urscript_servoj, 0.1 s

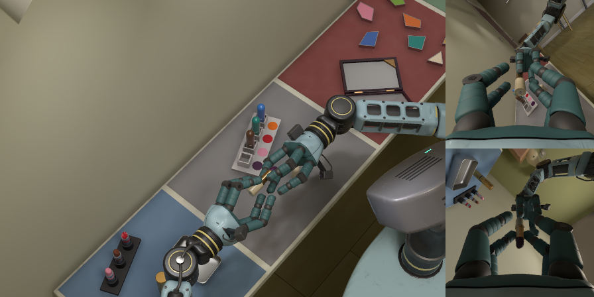R joints 18 55 -35 114 142 -51 -131, 397 -54 982, 0 100 0, -71 0 71, 21, tips 19 -19 131, 19 19 131, -19 13 130, -19 -13 130. L joints 40 55 -58 118 -31 36 138, 396 -6 1009, 0 -100 0, -70 0 -71, 32, tips 19 24 131, 19 -24 131, -19 -24 130, -19 24 131. Torso joints 650. Base. Camera -62 527 2288, 38 -37 -85, -74 -67 -4
servoj([0.3150, 0.9548, -0.6073, 1.9932, 2.4811, -0.8835, -2.2898]) # right
rq_move(207) # right
set_thumb([0.019, -0.019, 0.131]) # right
set_index([0.019, 0.019, 0.131]) # right
set_middle([-0.019, 0.013, 0.130]) # right
set_ring([-0.019, -0.013, 0.130]) # right
servoj([0.7059, 0.9616, -1.0177, 2.0544, -0.5440, 0.6200, 2.4107]) # left
rq_move(183) # left
set_thumb([0.019, 0.024, 0.131]) # left
set_index([0.019, -0.024, 0.131]) # left
set_middle([-0.019, -0.024, 0.130]) # left
set_ring([-0.019, 0.024, 0.131]) # left
set_torso([0.650])
set_base([0.000, 0.000, 0.0000])

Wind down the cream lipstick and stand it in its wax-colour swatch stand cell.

set_middle([-0.019, -0.002, 0.123]) # right
set_ring([-0.019, 0.002, 0.123]) # right
servoj([0.7041, 0.9615, -1.0164, 2.0523, -0.5426, 0.6222, 2.4083]) # left
rq_move(186) # left
set_thumb([0.019, 0.021, 0.131]) # left
set_index([0.019, -0.021, 0.131]) # left
set_middle([-0.019, -0.020, 0.131]) # left
set_ring([-0.019, 0.021, 0.132]) # left
